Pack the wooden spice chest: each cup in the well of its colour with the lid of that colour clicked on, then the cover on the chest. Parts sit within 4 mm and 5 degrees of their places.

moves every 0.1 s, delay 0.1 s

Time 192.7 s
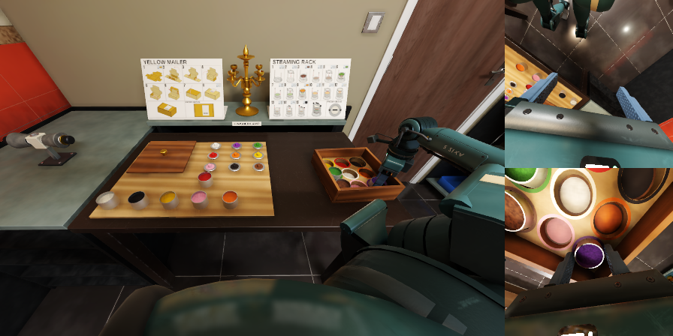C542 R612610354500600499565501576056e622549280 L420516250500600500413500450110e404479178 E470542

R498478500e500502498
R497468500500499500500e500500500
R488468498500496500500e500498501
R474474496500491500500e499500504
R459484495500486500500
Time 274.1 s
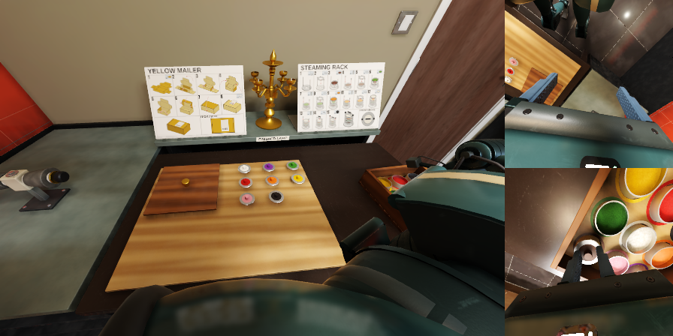C542 R621606321500600500558500582032e623542246 L420516250500600500413500450110e404479178 E470542

R500495500
R500488500
R497478501
R492471503e501496503
R480474511500501500500e502499511 Le500500500
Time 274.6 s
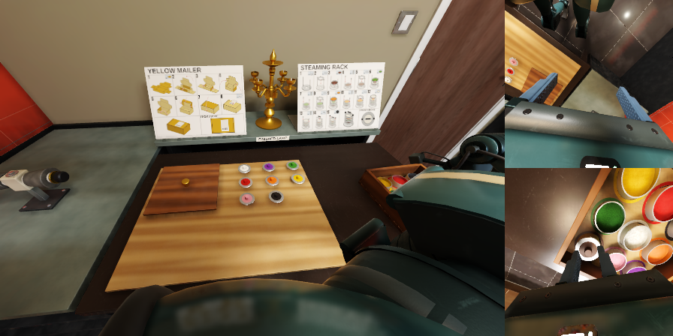C542 R621601321500600499558500582032e623540246 L420516250500600500413500450110e404479178 E470542

R466483519e504499521
R453491527500501500500e505497533
R444497530500502500500e503500545
R440499532e501500551
R440500533500502501500e497497556
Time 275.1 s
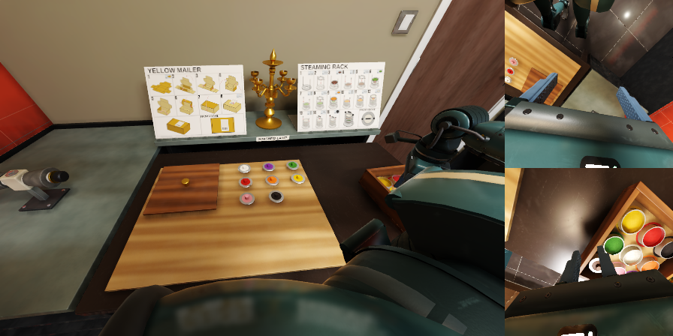C542 R602593331501600499560500580032e625539260 L420516250500600500413500450110e404479178 E470542

R440501532e491498560
R440500533500502500500
R439500533501502500500
R440500532
R442504531500501501500
